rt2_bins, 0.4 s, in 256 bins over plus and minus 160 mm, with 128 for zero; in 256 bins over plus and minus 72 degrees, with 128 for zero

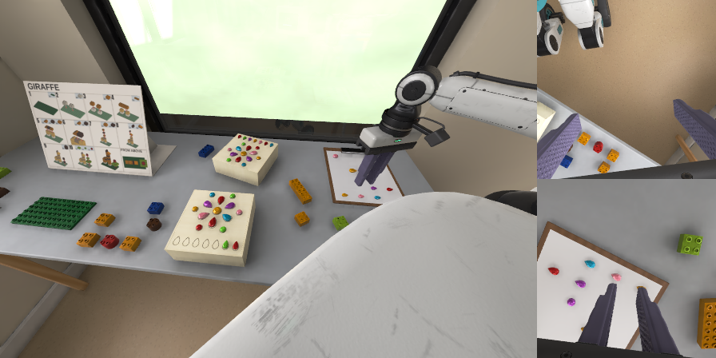R 253 -498 86, 0 1 -100, 41 91 1, 28. L 344 289 299, 0 0 -100, 0 100 0, 128. Base. Head -37 46. Camera 134 -49 468, 55 -42 -72, -61 -80 0

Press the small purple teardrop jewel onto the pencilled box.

0 116 73 104 128 127 100 199 128 128 128 128 128 128 0 128 128 128 128 128
